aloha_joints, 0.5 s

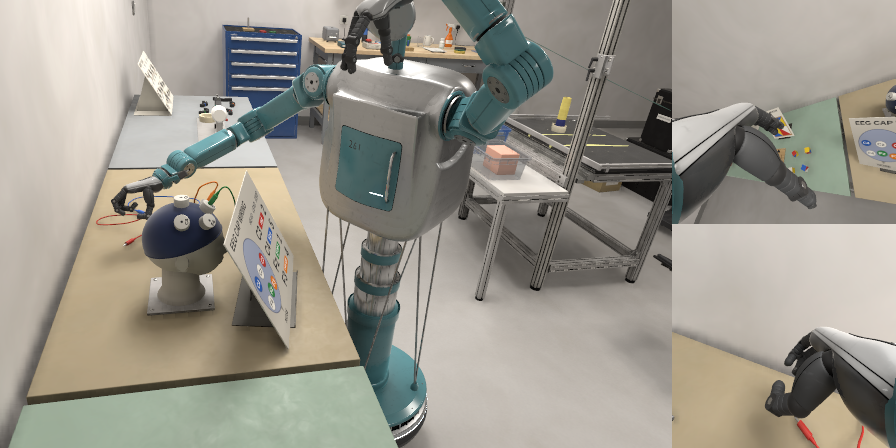R joints 10 54 -16 79 43 -13 51, 551 -485 113, 52 33 -79, 79 -53 30, 16, tips 17 25 107, 17 69 108, 7 43 75. L joints 129 36 -63 92 88 -115 55, 429 194 646, 0 0 -100, -100 0 0, 96, tips 15 12 123, 21 -106 124, 4 -106 125. Torso joints 352. Base. Camera 1191 763 793, -70 -56 -45, -65 75 8
[2.255, 0.636, -1.099, 1.609, 1.543, -2.010, 0.959, 1.00, 0.015, 0.012, 0.123, 0.021, -0.106, 0.124, 0.004, -0.106, 0.125, 0.179, 0.951, -0.276, 1.373, 0.757, -0.219, 0.889, 0.17, 0.017, 0.025, 0.107, 0.017, 0.069, 0.108, 0.007, 0.043, 0.075, 0.352, 0.000, 0.000, 0.000]

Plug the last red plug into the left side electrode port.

[2.255, 0.636, -1.099, 1.610, 1.543, -2.010, 0.959, 1.00, 0.015, 0.012, 0.123, 0.021, -0.106, 0.124, 0.004, -0.106, 0.125, 0.069, 0.682, 0.078, 1.400, 0.496, -0.442, 1.080, 0.17, 0.017, 0.025, 0.107, 0.017, 0.070, 0.108, 0.007, 0.043, 0.075, 0.352, 0.000, 0.000, 0.000]
